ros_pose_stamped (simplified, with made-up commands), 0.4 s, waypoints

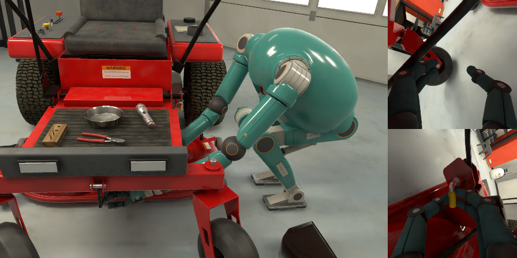R 745 -5 172, 87 13 -48, 49 -37 79, 7, tips 0 -13 145, 12 12 146, -12 12 146. L 838 239 200, 95 2 -32, -27 -45 -85, 55, tips 0 37 145, 12 -35 147, -12 -36 147. Base. Camera 740 1333 1086, -18 -87 -46, -98 17 5
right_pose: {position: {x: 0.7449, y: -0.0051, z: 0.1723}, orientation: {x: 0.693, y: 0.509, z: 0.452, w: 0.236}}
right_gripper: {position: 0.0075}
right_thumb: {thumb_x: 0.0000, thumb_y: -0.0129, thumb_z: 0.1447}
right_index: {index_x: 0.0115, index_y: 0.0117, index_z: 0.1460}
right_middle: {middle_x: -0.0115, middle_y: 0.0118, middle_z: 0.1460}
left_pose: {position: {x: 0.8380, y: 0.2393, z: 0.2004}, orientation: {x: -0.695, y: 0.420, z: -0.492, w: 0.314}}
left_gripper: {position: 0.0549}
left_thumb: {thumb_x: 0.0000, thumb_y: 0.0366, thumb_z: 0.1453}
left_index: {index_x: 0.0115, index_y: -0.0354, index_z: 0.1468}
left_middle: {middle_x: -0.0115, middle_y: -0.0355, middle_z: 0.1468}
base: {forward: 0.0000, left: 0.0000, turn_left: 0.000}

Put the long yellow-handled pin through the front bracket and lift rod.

right_pose: {position: {x: 0.7556, y: -0.0052, z: 0.1723}, orientation: {x: 0.691, y: 0.505, z: 0.456, w: 0.243}}
right_gripper: {position: 0.0000}
right_thumb: {thumb_x: 0.0000, thumb_y: 0.0103, thumb_z: 0.1326}
right_index: {index_x: 0.0115, index_y: -0.0081, index_z: 0.1362}
right_middle: {middle_x: -0.0115, middle_y: -0.0080, middle_z: 0.1362}
left_pose: {position: {x: 0.8382, y: 0.2397, z: 0.2001}, orientation: {x: -0.693, y: 0.425, z: -0.488, w: 0.318}}
left_gripper: {position: 0.0562}
left_index: {index_x: 0.0115, index_y: -0.0387, index_z: 0.1471}
base: {forward: 0.0000, left: 0.0001, turn_left: 0.000}
